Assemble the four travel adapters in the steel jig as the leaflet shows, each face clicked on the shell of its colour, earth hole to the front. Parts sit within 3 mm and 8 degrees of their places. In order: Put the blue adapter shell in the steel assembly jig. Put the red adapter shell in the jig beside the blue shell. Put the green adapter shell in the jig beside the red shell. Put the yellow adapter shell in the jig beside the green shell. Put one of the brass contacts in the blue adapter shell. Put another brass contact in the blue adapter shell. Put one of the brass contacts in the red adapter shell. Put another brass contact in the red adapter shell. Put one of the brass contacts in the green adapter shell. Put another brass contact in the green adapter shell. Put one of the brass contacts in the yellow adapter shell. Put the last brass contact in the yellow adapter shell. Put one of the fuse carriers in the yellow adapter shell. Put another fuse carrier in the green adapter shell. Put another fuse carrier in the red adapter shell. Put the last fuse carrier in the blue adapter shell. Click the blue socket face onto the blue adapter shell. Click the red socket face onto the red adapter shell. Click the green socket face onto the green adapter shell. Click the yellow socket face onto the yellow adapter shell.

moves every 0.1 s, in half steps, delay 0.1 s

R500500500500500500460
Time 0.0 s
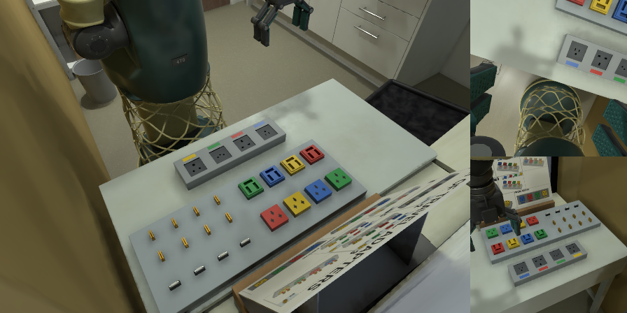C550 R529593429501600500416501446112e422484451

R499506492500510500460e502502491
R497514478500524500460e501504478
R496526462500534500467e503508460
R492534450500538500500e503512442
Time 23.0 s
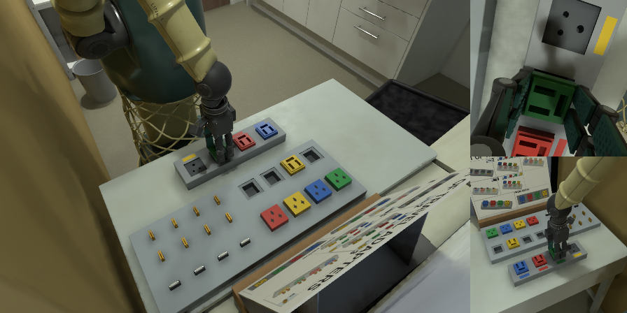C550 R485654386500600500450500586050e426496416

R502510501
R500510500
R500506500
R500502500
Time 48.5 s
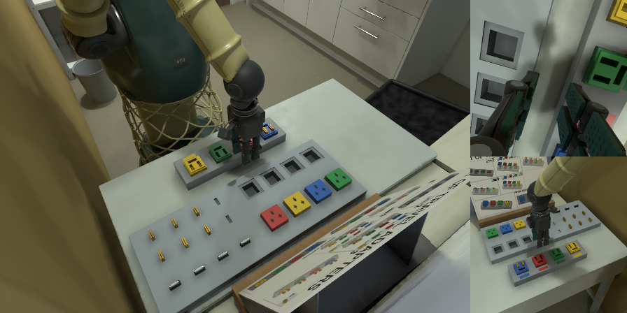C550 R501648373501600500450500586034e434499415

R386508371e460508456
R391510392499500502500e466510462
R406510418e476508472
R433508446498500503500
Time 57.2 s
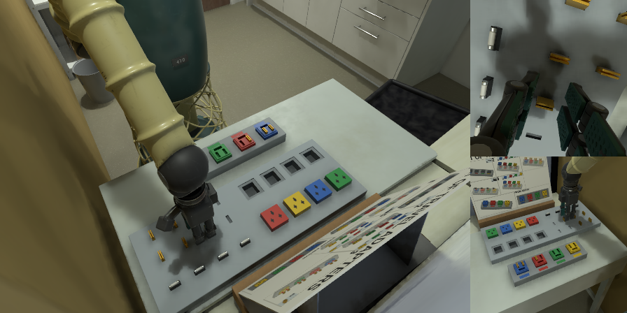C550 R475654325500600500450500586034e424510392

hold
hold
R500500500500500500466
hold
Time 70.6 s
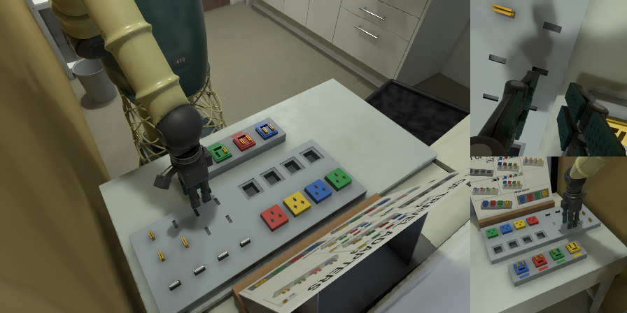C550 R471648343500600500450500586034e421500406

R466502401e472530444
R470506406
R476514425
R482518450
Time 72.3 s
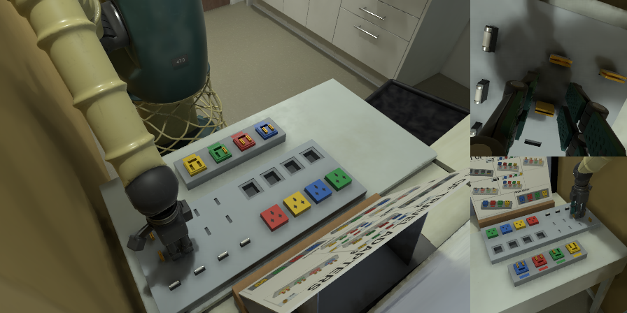C550 R462656318500600500450500586034e416512387

hold
hold
hold
hold
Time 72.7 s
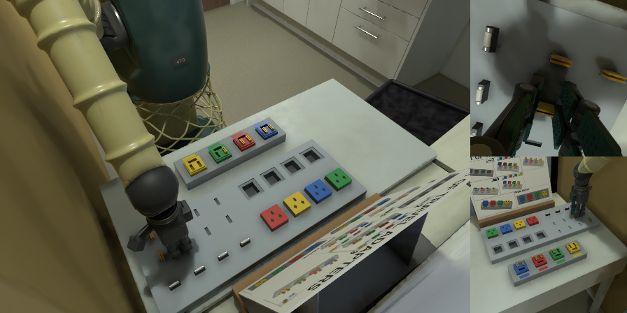C550 R462656317500600500450500586021e416512387

hold
R500484500
R502468504
R506454522e484472528
R511450543
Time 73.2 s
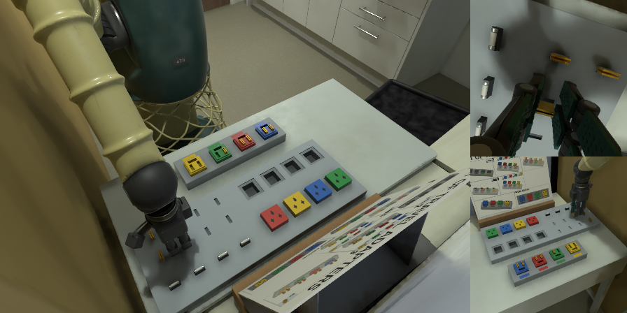C550 R462652318500600500450500586021e416510389

R517462567
R526478589
R529490599
R526496599
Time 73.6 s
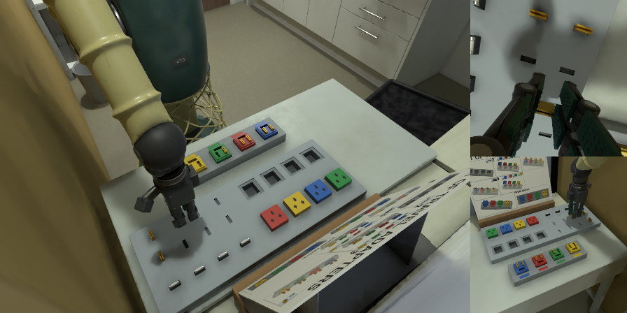C550 R467645334500600499450501586021e416502400

R528500597e514476548
R528500597
R528500597
R528500600
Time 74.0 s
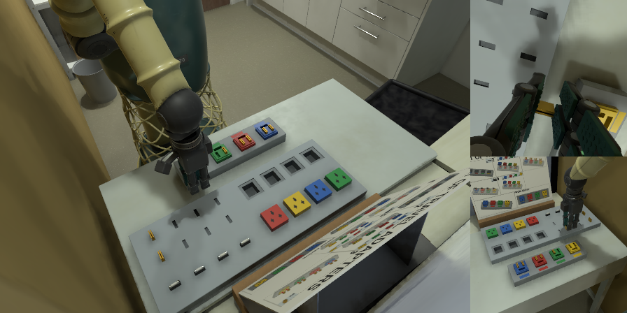C550 R473645355500600499450501586021e421496412

R528500600
R527504595
R521508575e513492532
R516514556
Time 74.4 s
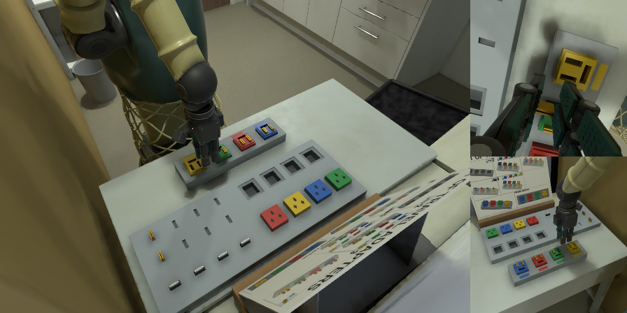C550 R479645376500600499450501586021e427492425

R509516529
R504512511
R502506501
hold
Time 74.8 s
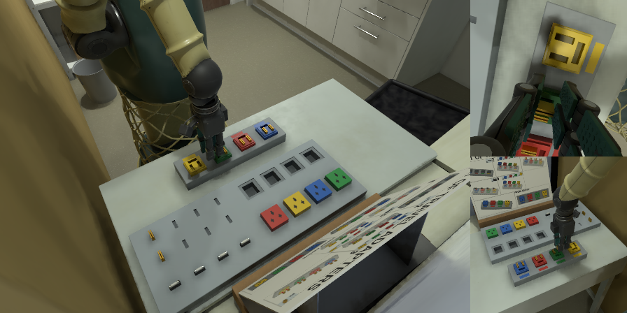C550 R481648381500600500450500586021e429492427

hold
R500500500
hold
R498504499
R498508499
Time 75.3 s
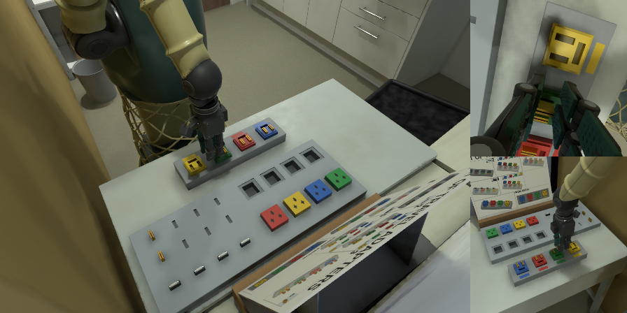C550 R480649381500600500450500586021e429492427

R500510500
R502510501
R500510500
R500510500
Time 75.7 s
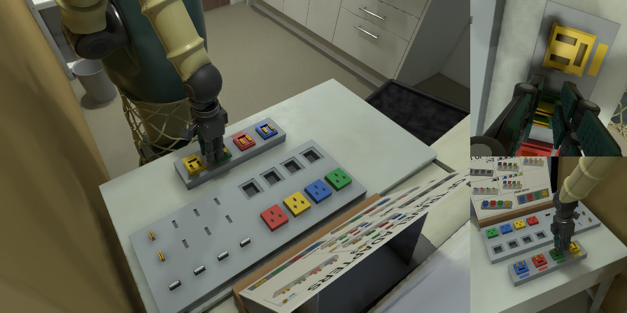C550 R480651381500600500450500586021e430493426

R500510500
R500510500
hold
hold
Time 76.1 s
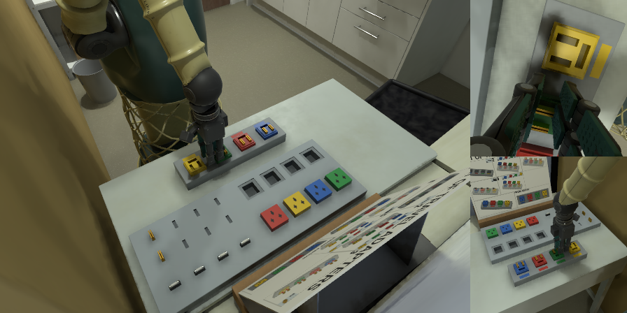C550 R480653381500600500450500586021e432494425

R502502501500500500515
R502502501500500500513
hold
R499500502
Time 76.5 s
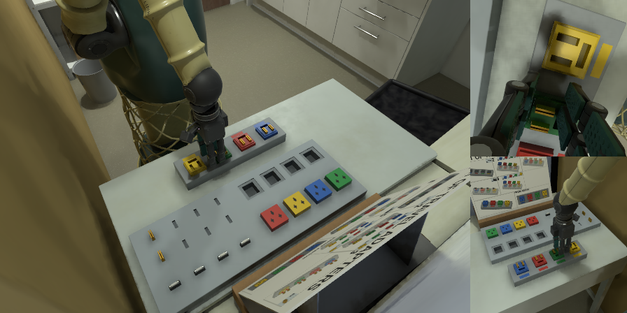C550 R481653381500600500450500586034e432494424

hold
R500500500
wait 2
R500480500
R500464500
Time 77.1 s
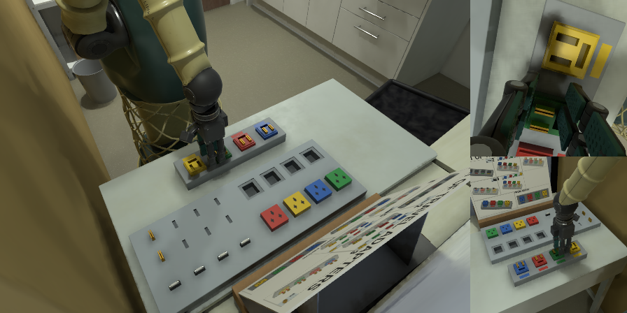C550 R480653381500600500450500586034e432494424

R500470500
hold
hold
hold
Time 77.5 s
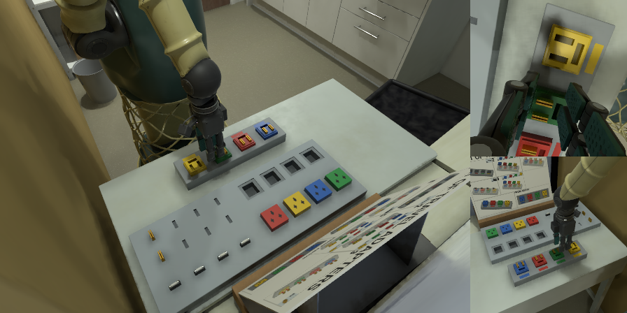C550 R480648381500600500450500586034e429492427

hold
R498500493
R490502470
R478502439e494510471
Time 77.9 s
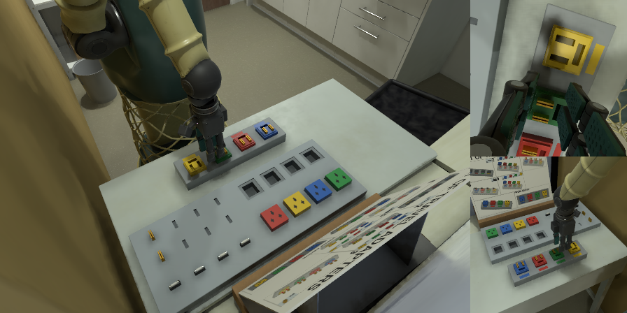C550 R480648381500600500450500586034e429492427

R463504408503502500500e497516460
R448506385e498520452
R432506370501500498500e495522446
R417508364e494524444
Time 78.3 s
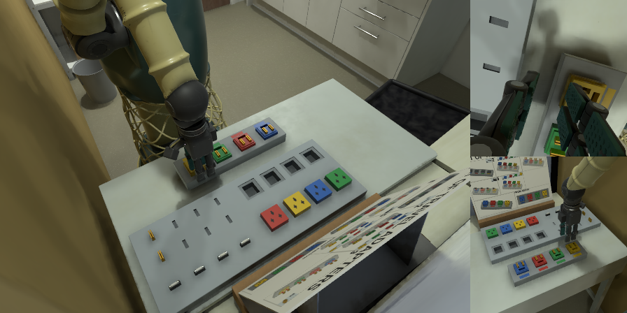C550 R472649362500600502450499587034e427495418

R407508367e496526448
R405506380496500502500e497526453
R412504400e499522462
R427502424496498502500e501518471
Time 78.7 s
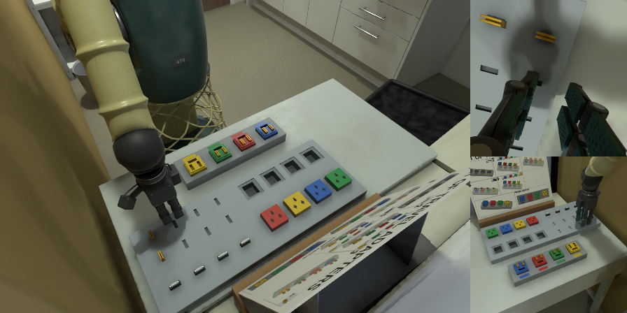C550 R453651334501600502450499587034e425501406

R451500452e502512484
R475500479
hold
hold
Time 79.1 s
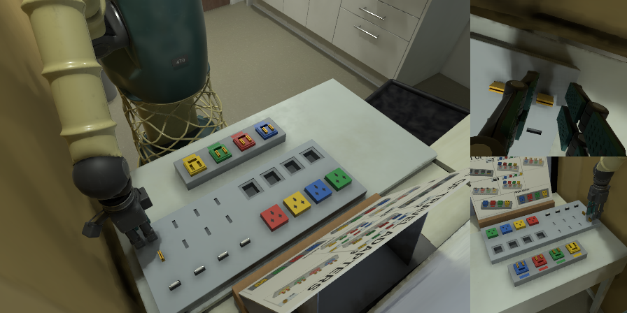C550 R441651323501600501449499586034e424504401

hold
R501502498
R501514498
R502528501497502500500
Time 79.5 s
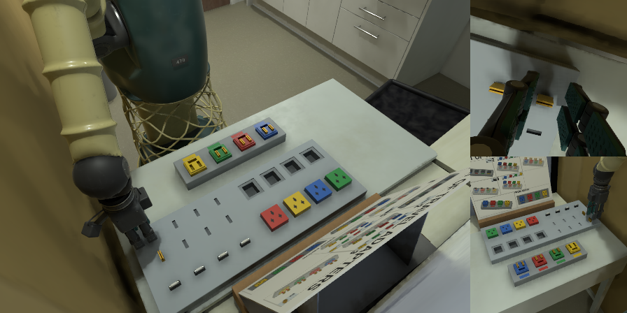C550 R441651323500600500449500586034e424504401

R502526501
R502514501
hold
hold
